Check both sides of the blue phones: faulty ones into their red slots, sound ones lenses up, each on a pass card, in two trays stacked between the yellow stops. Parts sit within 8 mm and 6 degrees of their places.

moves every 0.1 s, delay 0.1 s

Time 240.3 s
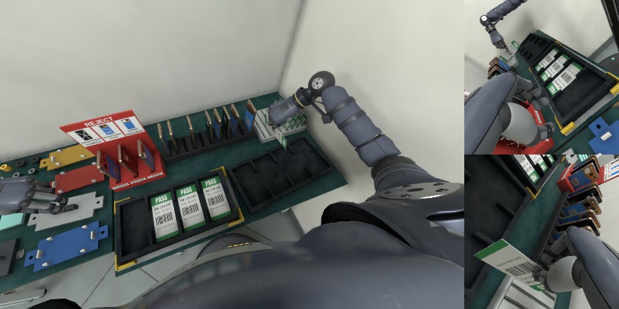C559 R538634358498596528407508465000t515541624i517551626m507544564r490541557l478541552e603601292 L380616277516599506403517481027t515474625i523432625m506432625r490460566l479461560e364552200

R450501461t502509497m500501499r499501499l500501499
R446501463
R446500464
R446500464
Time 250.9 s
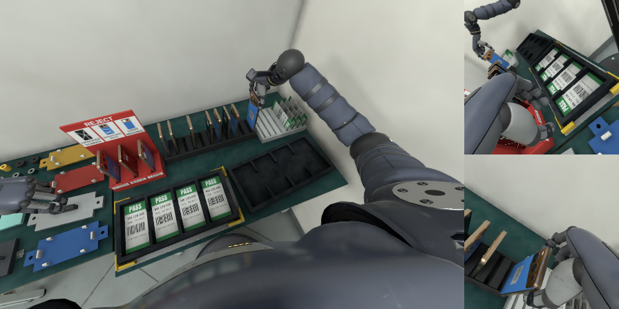C559 R524616378494600498465500594048t515505624i515592626m506544565r490541558l478541553e595595306 L381616277516599506403517481027t515474625i523432625m506432625r490460566l479461560e364552200

R499501450500493500500
R482502451499488500500m500501499r500501499l500501499
R467502452499483499500
R457501454499480499500
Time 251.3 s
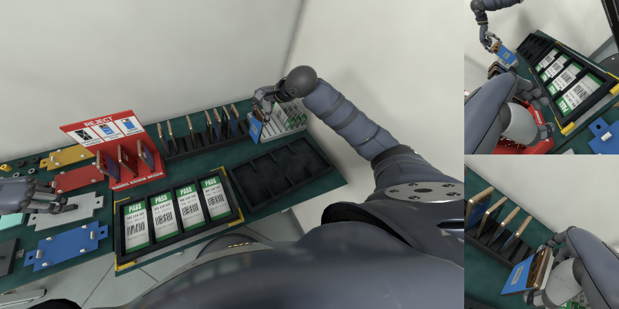C559 R520616357494600497454500589048t515505624i515592626m506544563r490542557l478541552e600597301 L380616277516599506403517481027t515474625i523432625m506432625r490460566l479461560e364552200

R453501455500479500500r499501499
R453500455500479501500
R454500455500479500500
R454500455499479500500
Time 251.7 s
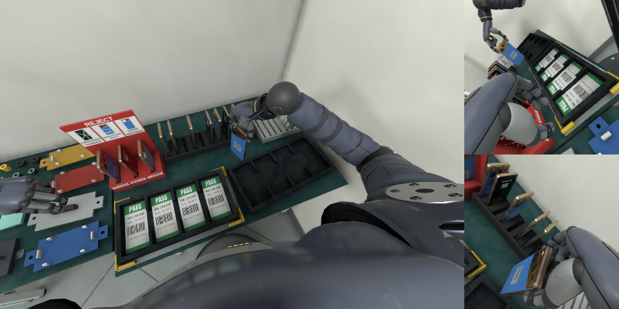C559 R501616337496600496429500570048t515505624i515592626m506545563r490542556l478542551e589602305 L381616277516599506403517481027t515474625i523432625m506432625r490460566l479461560e364552200

R453500455499479500500
R453501455500479500500
R453500455500479501500
R453500455500479501500
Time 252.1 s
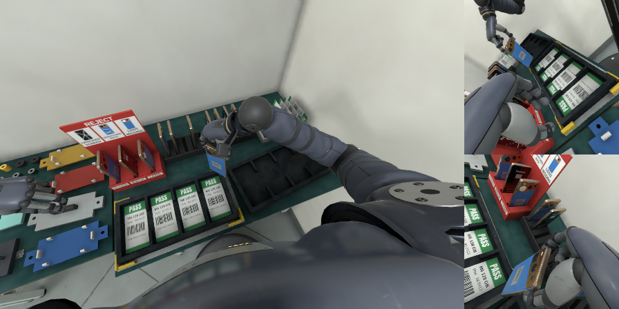C559 R481616317498600495411500545048t515505624i515592626m506545563r490542556l478542551e572607309 L381616277516599506403517481027t515474625i523432625m506432625r490460566l479461560e364552200

R453500455500479500500
R453500455500479500500
R454500455500479500500
R456500456499480501500
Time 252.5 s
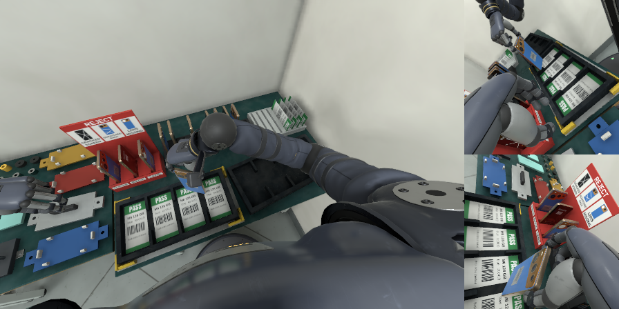C559 R463617300500600495402501519048t515505624i515592626m506545563r490542556l478542551e555609311 L381616277516599506403517481027t515474625i523432625m506432625r490460566l479461560e364552200

R457500458499481501500
R456500458500481501500
R455500456500480500500e450487497
R455500456500481500500e453471508
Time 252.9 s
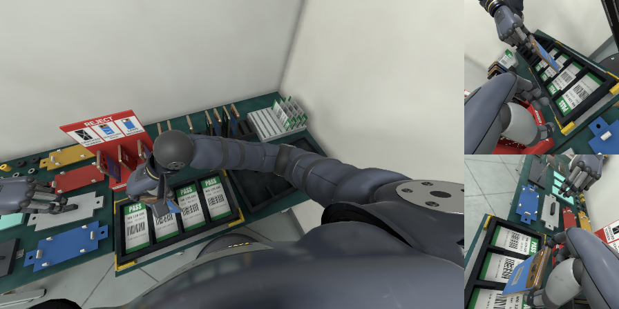C559 R442617279501600495401501485048t515505624i515592626m506545563r490542556l478542551e528606309 L381616277516599506403517481027t515474625i523432625m506432625r490460566l479461560e364552200

R457501458500484501500e456460513
R463503465500489501500e462462509
R471504472499494501500e469470503
R482503482e481480501
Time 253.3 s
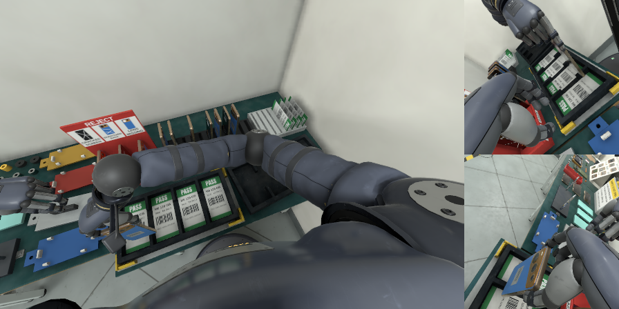C559 R425618262503600496406501465048t515505624i515592626m506545563r490542556l478542551e511591312 L381617277516599506403517481027t515474625i523432625m506432625r490460566l479461560e364552200

R491501491e490489501
R497500497e497495501
hold
hold
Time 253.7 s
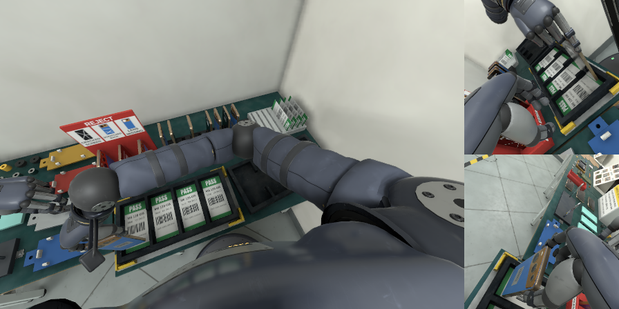C559 R421619258502600495407500464048t515505624i515592626m506545563r490542556l478542551e508587312 L381616277516599506403517481027t515474625i523432625m506432625r490460566l479461560e364552200

hold
R500505500498500500500e502501501
R500510499496500499500e503500502
R501516498e503499503
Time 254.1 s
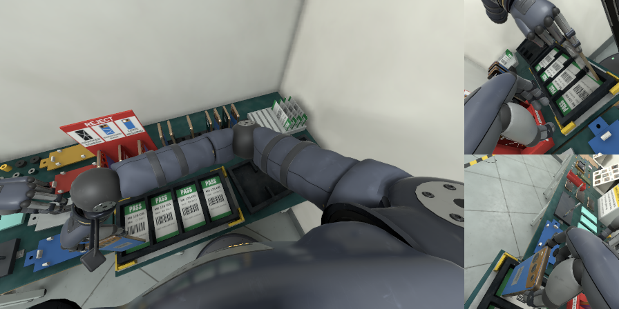C559 R421621259502600494407500464048t515505624i515592626m506545563r490542556l478542551e509588313 L381617277516599506403517481027t515474625i523432625m506432625r490460566l479461560e364552200

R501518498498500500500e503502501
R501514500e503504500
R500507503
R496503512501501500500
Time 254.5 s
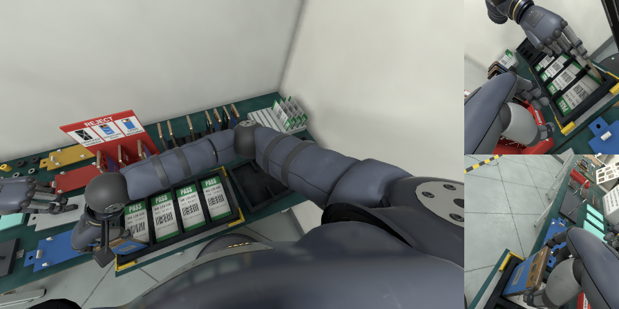C559 R421626258503600491407499464048t515505624i515592626m506545563r490542556l478542551e510588313 L381616277516599506403517481027t515474625i523432625m506432625r490460566l479461560e364552200

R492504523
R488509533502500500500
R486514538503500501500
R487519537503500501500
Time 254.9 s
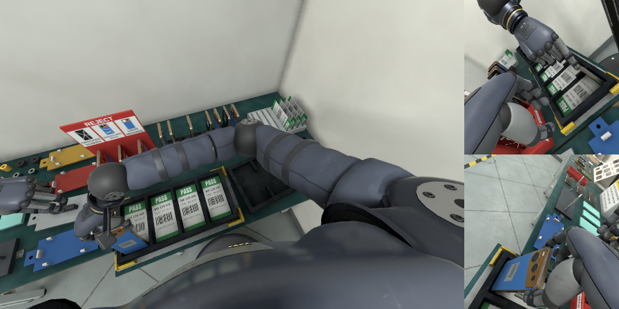C559 R417629268502600493406500465048t515505624i515592626m506545563r490542556l478542551e511587314 L381616277516599506403517481027t515474625i523432625m506432625r490460566l479461560e364552200

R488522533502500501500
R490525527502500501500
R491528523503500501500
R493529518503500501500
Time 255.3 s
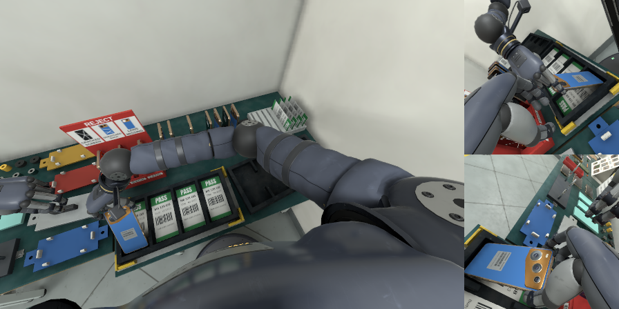C559 R412639282501600495406499465048t515505624i515592626m506545563r490542556l478542551e510590313 L381616277516599506403517481027t515474625i523432625m506432625r490460566l479461560e364552200

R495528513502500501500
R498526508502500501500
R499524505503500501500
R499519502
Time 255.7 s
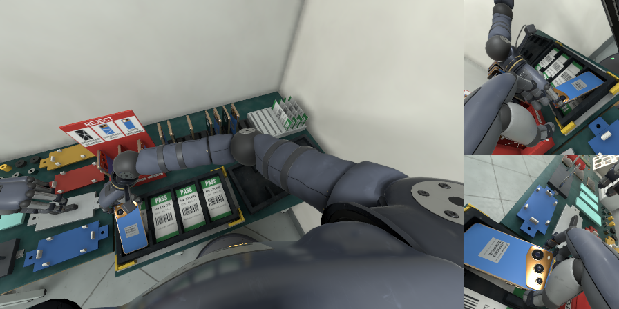C559 R410651287500600498407499464048t515506624i515592626m506545563r490542556l478542551e510594309 L381616277516599506403517481027t515474625i523432625m506432625r490460566l479461560e364552200

R499513501t500518499i501482500
Rt500506500i500494500
Rt500499500i500501500
Rt500498500i500502500
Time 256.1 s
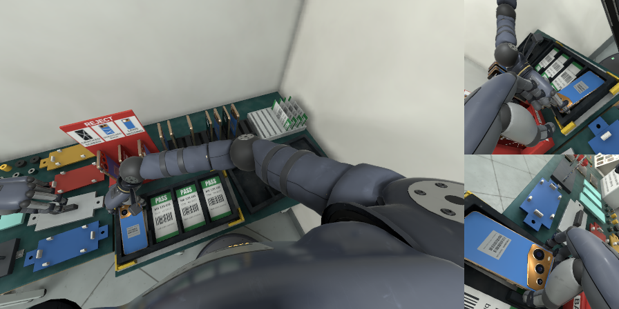C559 R410655287500600499407499464049t515505624i515593625m506545563r490542556l478542551e510595308 L381616277516599506403517481027t515474625i523432625m506432625r490460566l479461560e364552200

Rt500497500i500503500
Rt500496500i500504500
Rt500493500i500504500m500499505r500500503l501498503
Ri500501500m500498507r500499504l500499503
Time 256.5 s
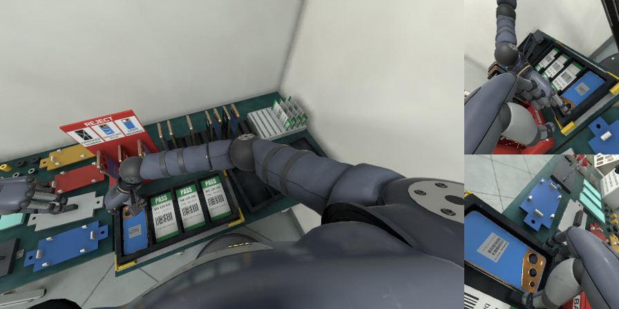C559 R410655287500600500407499464055t515501624i515598625m506545563r490542556l478542551e510595308 L381616277516599506403517481027t515474625i523432625m506432625r490460566l479461560e364552200

Rt500497500i500498500m500498508r500498507l501498505
Rm500500506r500500504l500499502
R501497500m500501504r500500504l500500502
R501492501500501500500t500498500i500503500r500500502l500500502
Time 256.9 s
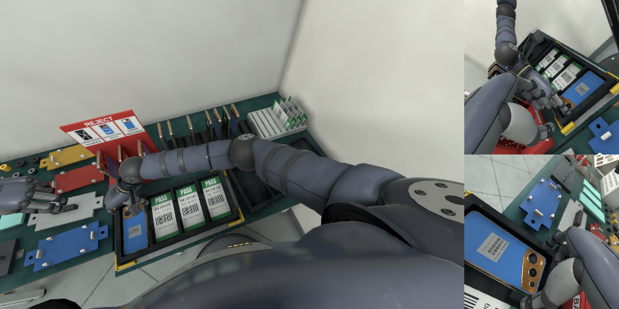C559 R410655287500600500407500464058t515496624i515597625m506543572r490541562l478540556e510595308 L381616277516599506403517481027t515474625i523432625m506432625r490460566l479461560e364552200

R505483505500504502500m500500502r500500502
R510476509501508504500m500500501r500500502
R520472517501514507500l501500501
R529470525501521511500r500499501l501500501
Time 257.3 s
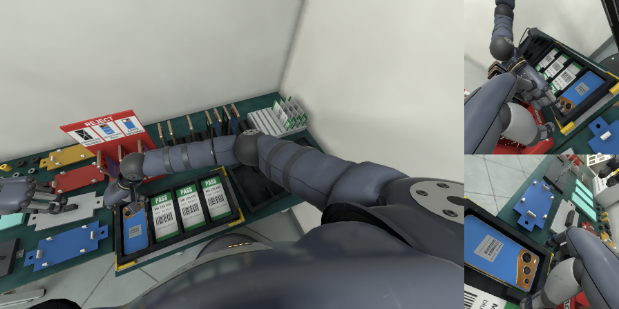C559 R413647290496600501404496473062t515494624i515600625m506544574r490541565l478540558e518594314 L381616277516599506403517481027t515474625i523432625m506432625r490460566l479461560e364552200

R536469532501526513500
R539469535500529514500r500499501l500500501e559524500
R540470536498530513500e555525492
R539471536496530512500l500499501e548522489
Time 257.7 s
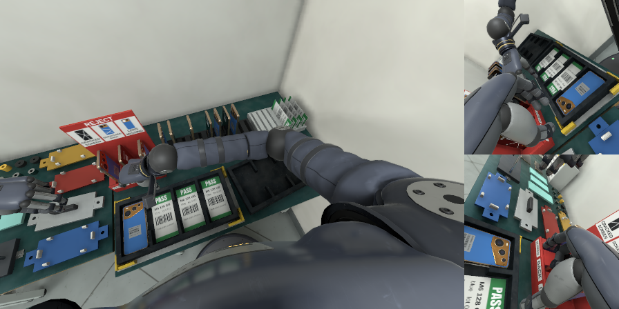C559 R427634304478597506403477511062t515494624i515600625m506544574r490540566l478540559e542603316 L380616277516599506403517481027t515474625i523432625m506432625r490460566l479461560e364552200

R538472536495529511500e540517488
R538474536494529510500e534514487
R539479537493528508500
R539486538492527506500
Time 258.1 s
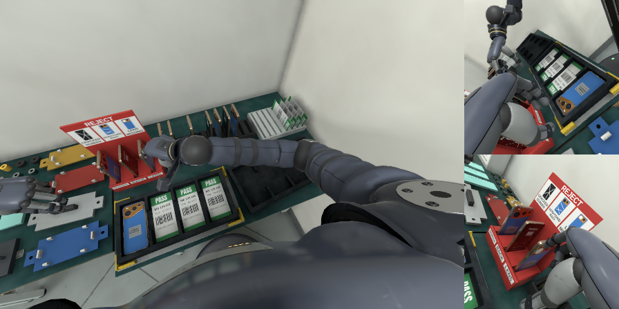C559 R443622320466593511421465551062t515494624i515600625m506544574r490540566l478539560e558608311 L381617277516599506403517481027t515474625i523432625m506432625r490460566l479461560e364552200

R539493539491527504500
R540499539489527502500
R540502539489525500500e515499498
R540502540490522497500
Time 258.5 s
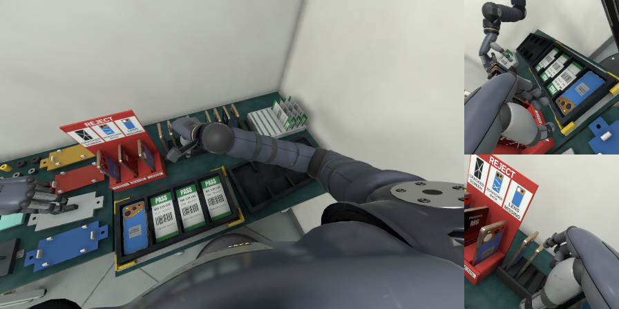C559 R460619337465593511450471582062t515494624i515600625m506544574r490540566l478539560e566610308 L381617277516599506403517481027t515474625i523432625m506432625r490460566l479461560e364552200

R539502540492516494500
R539501540493509492500
R540501542494504489500
R541501543494501488500
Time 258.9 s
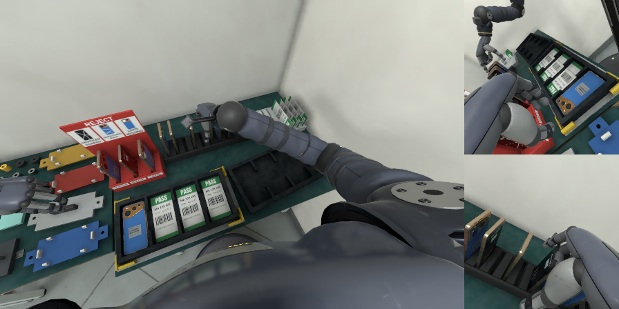C559 R477619354475597506465485593062t515494624i515600625m506544574r490540566l478539560e572604312 L381616277516599506403517481027t515474625i523432625m506432625r490460566l479461560e364552200

R541501543495500488500e516476514
R539501541495500489500e514477512
R535501536497500493500e512482508
R530501530498500496500
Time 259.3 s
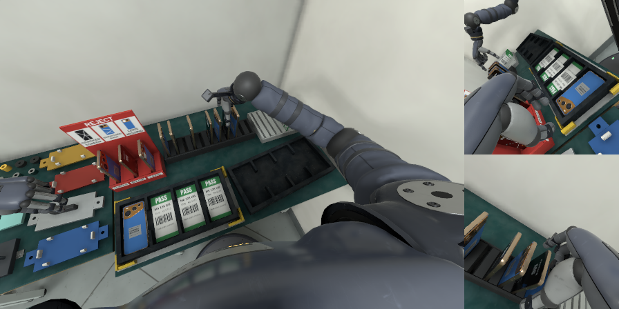C559 R494620372492600498465498593062t515494624i515600625m506544574r490540566l478539560e578595317 L381617277516599506403517481027t515474625i523432625m506432625r490460566l479461560e364552200

R521500520
R512499512
R505500505
hold
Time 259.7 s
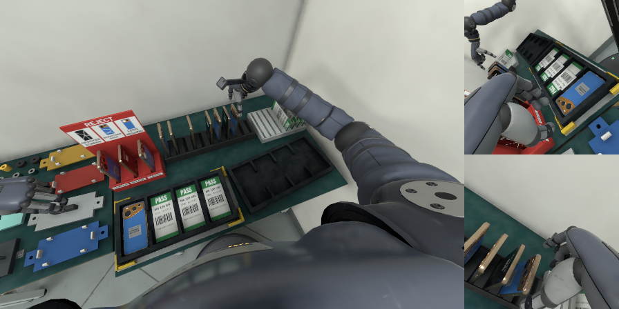C559 R502620380494600497464500593062t515494624i515600625m506544574r490540566l478539560e581593317 L380617277516599506403517481027t515474625i523432625m506432625r490460566l479461560e364552200

hold
hold
R500505500
R500510500500501499500
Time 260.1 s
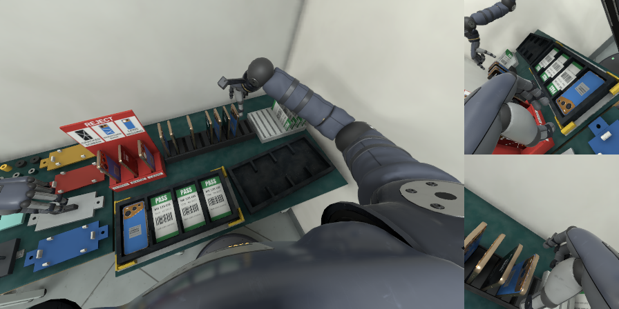C559 R502621380494600498464500593062t515494624i515600625m506544574r490540566l478539560e581593317 L381617277516599506403517481027t515474625i523432625m506432625r490460566l479461560e364552200

R499516500
R499520500t500505500i500496500
R499519500t500506500i500495500
R499513500i500495500
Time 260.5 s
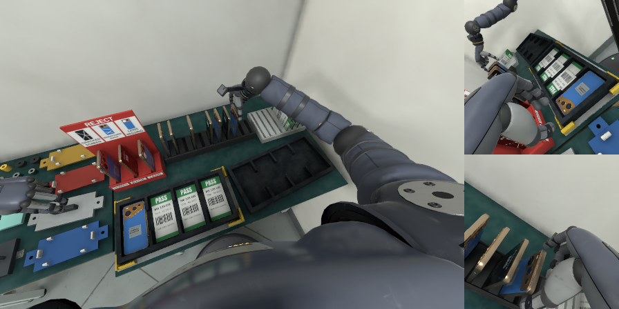C559 R502629380495600497465501594057t515498624i515596626m506544574r490540566l478539560e580596315 L381617277516599506403517481027t515474625i523432625m506432625r490460566l479461560e364552200

R500507500t500505500i500496500
Rt500506500i500495500
hold
Rt500502500i500499500
Rt500509501i500491501m500500499r500500498l501501499
Rt501518500i501483500m500500497r500500497l501500497
Rt501524499i502477500
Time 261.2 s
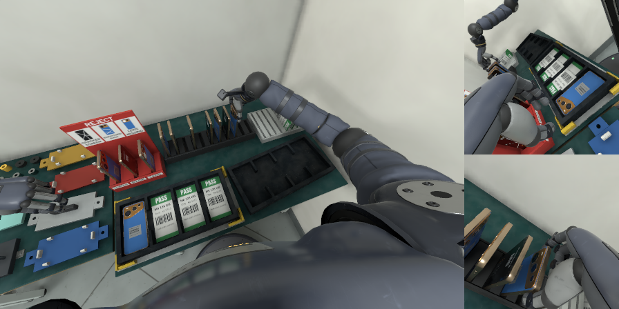C559 R502631380495600497465501594050t515503624i515591626m506544574r490540566l479539559e580597315 L381617277516599506403517481027t515474625i523432625m506432625r490460566l479461560e364552200

Rm500500497r500500497l501500497
R500499500t500524498i501477499m500500497r500500497l501501497
R500496500m500500497
R500492500t501524499m500500497r500500497l500500498
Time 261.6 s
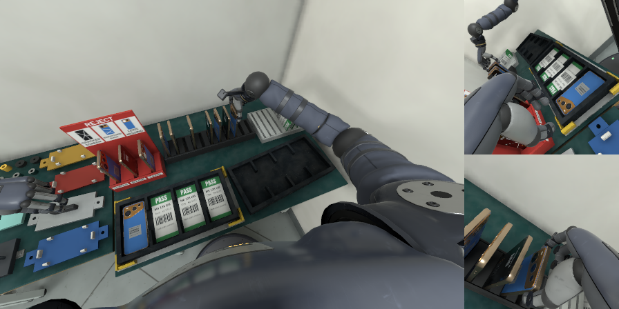C559 R502630380495600497465501594048t515504624i515591626m506544570r490540562l479540555e580597315 L381617277516599506403517481027t515474625i523432625m506432625r490460566l479461560e364552200

R501483500m500500497l500500498
R502474499m500500497r500501497l500500498
R505470495
R507472487m500500497r500501498l500501498
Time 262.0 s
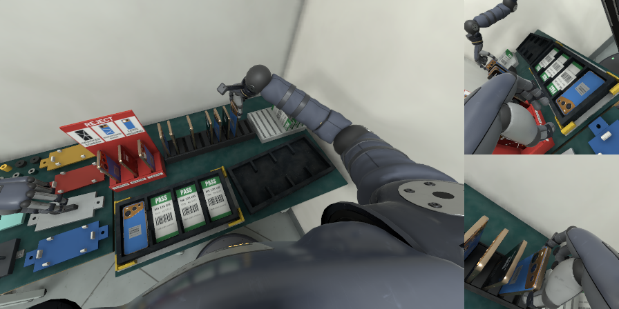C559 R502622379495600498465500594048t515504625i515591626m506544566r490540559l479540553e581594317 L381617277516599506403517481027t515474625i523432625m506432625r490460566l479461560e364552200

R512481472
R514491457500499500500
R509499447499495500500m500501499r500501499l500501499e527500484
R499501444499490500500
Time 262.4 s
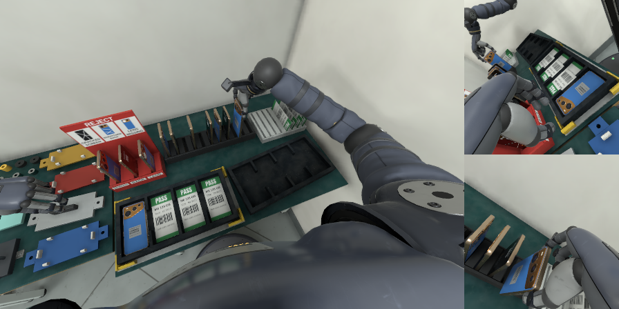C559 R507615366495600498464500593048t515504625i515591626m506544564r490541557l478541551e591593312 L381617277516599506403517481027t515474625i523432625m506432625r490460566l479461560e364552200

R484502444500483500500
R471502446500477500500r499501499
R463501447499473500500
R460501447499472500500
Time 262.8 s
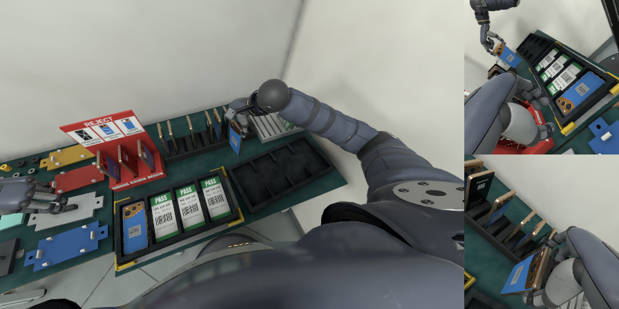C559 R499616342495600497440500580049t515504625i515591626m506545563r490542556l478542551e590595310 L381616277516599506403517481027t515474625i523432625m506432625r490460566l479461560e364552200

R458501446500471500500
R457501444500470500500
R458500444500470500500
R459500447500471500500
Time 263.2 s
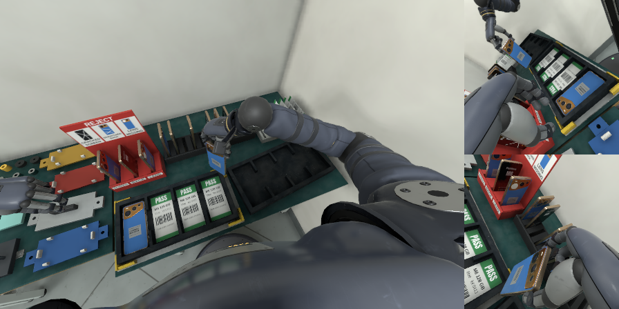C559 R482617318498600495412500548049t515504625i515591626m506545563r490542556l478542551e576600314 L380616277516599506403517481027t515474625i523432625m506432625r490460566l479461560e364552200

R460500448500472500500
R461501448500472500500
R461500448499472501500
R461500448499473501500
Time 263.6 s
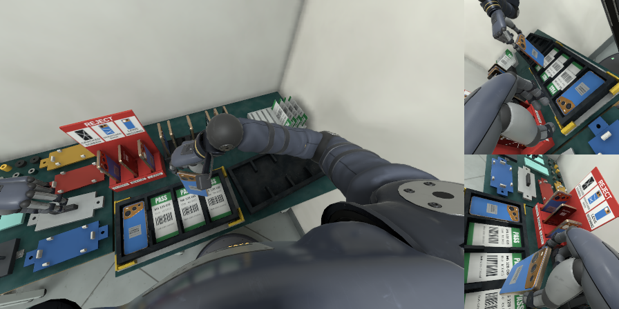C559 R465617296500600496400500507049t515504625i515591626m506545563r490542556l478542551e556602317 L381616277516599506403517481027t515474625i523432625m506432625r490460566l479461560e364552200

R462501450500475500500
R465502454500477500500
R471503461500483501500
R477504469500489501500
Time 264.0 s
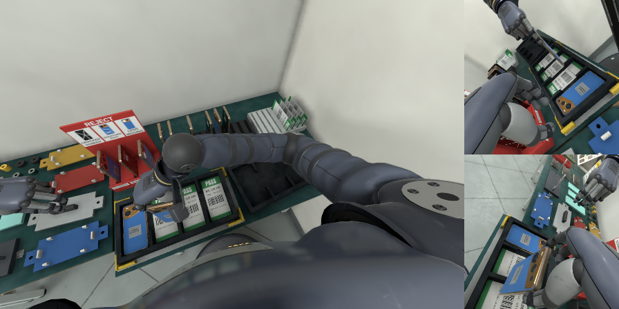C559 R449618275502600496404501471049t515504625i515591626m506545563r490542556l478542551e536602315 L381617277516599506403517481027t515474625i523432625m506432625r490460566l479461560e364552200

R486503481500494501500
R493502490
hold
hold
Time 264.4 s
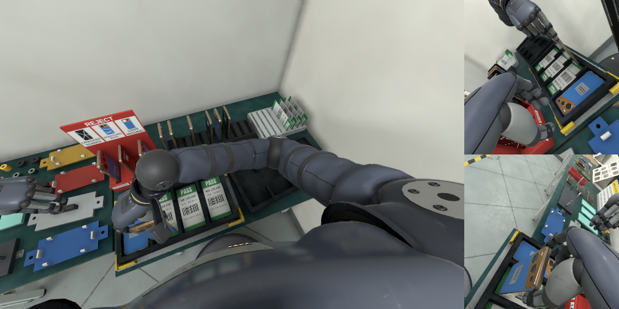C559 R444619267501600496407500464049t515504625i515591626m506545563r490542556l478542551e530603313 L381616277516599506403517481027t515474625i523432625m506432625r490460566l479461560e364552200

R500500500
hold
R500501500499500500500
R501505499498501500500
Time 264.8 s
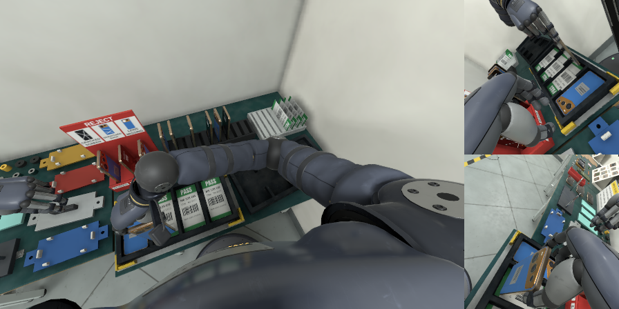C559 R444619267501600496407500464049t515504625i515591626m506545563r490542556l478542551e530603313 L381616277516599506403517481027t515474625i523432625m506432625r490460566l479461560e364552200

R502511498498501499500
R502517497
R502519497499500500500
R501513499
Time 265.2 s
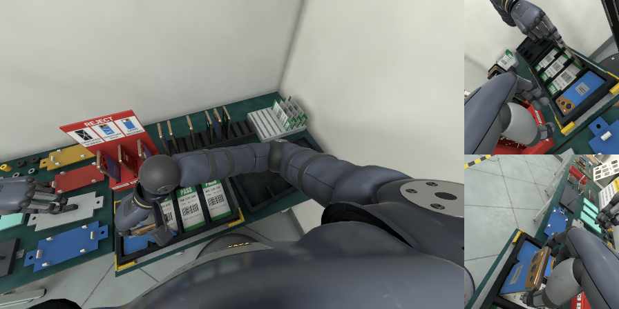C559 R444625266502600494406500465049t515504625i515591626m506545563r490542556l478542551e533606311 L381616277516599506403517481027t515474625i523432625m506432625r490460566l479461560e364552200

R499506503
R495502514501500500500
R491504525
R488508533501500501500
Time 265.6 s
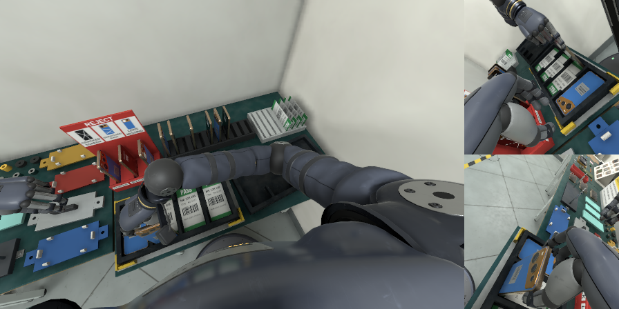C559 R443627270502600494406500465049t515504625i515591625m506545563r490542556l478542551e533605312 L381616277516599506403517481027t515474625i523432625m506432625r490460566l479461560e364552200

R487512535501500501500
R487518535502500501500
R488522533
R490527528502500501500t500524498i502477499r500501500
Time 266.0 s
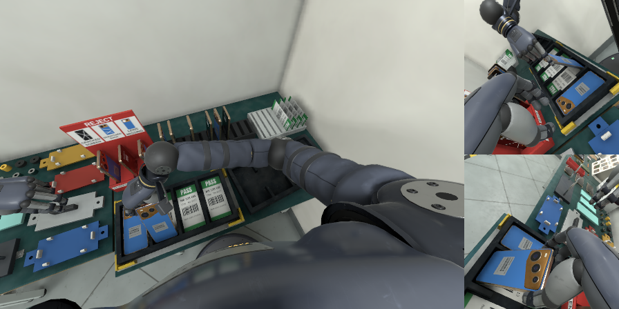C559 R437634285501600496406500465049t516504625i515591626m506545563r490542556l478542551e534604313 L381616277516599506403517481027t515474625i523432625m506432625r490460566l479461560e364552200

R491529523
R494529516502500501500
R496527511
R498524507502500501500
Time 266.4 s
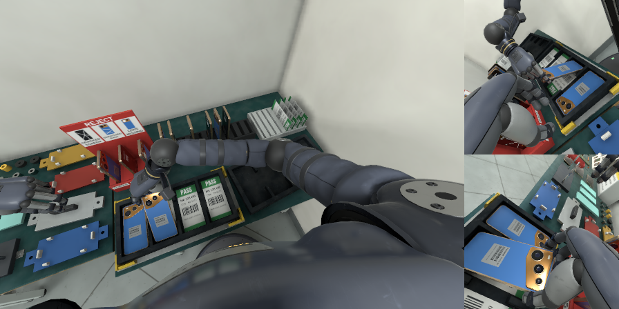C559 R434646294501600497406500465049t515504624i515591626m506545563r490543556l478542551e534606311 L381616277516599506403517481027t515474625i523432625m506432625r490460566l479461560e364552200

R499521504
R499517502
R500513502t500517500i501483500
R500507501t500506500i500494500
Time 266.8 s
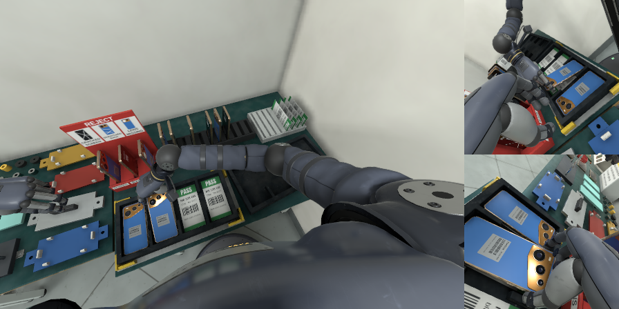C559 R433654296500600498406500465049t515504624i515591626m506545563r490543556l478542551e534608309 L381616277516599506403517481027t515474625i523432625m506432625r490460566l479461560e364552200

Rt500499500i500501500
R500499500501500501500t500498500i500502500
Rt500497500i500503500
Rt500496500i500504500
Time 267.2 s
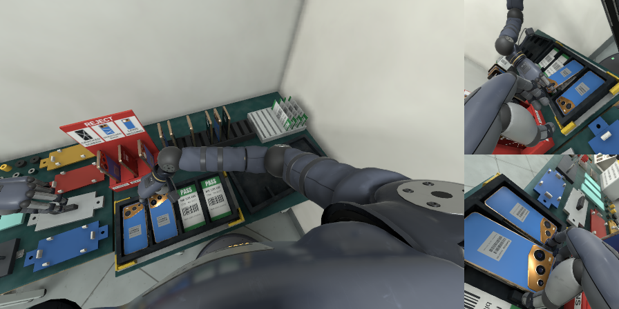C559 R433655296499600499406499465052t515502624i516593625m506545563r490543556l478542551e534608309 L381616277516599506403517481027t515474625i523432625m506432625r490460566l479461560e364552200

Rt500495500i500504500m500499505r500498503l500499504
Ri500502500m500498507r500498506l500499503
Rm500498508r500499504l501498506
R500499500m500500506r500500502l500500503
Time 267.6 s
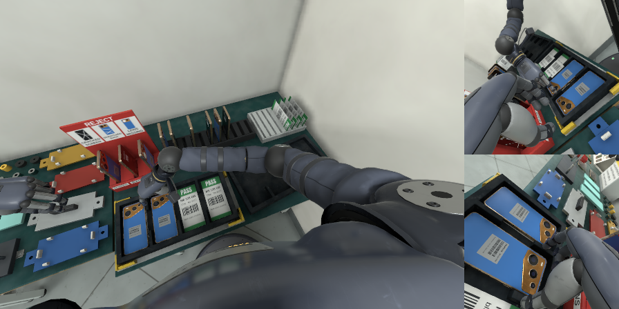C559 R433655296499600499406499465059t515496624i515597625m506543568r490541560l478541554e534608309 L381616277516599506403517481027t515474625i523432625m506432625r490460566l479461560e364552200

R500496500m500501504r500500502l500500503
R501492500500501500500t500498500i500502500l500500502
R504484504500504502500m500500502r500500502
R507476508500508504500m500500501r500500502
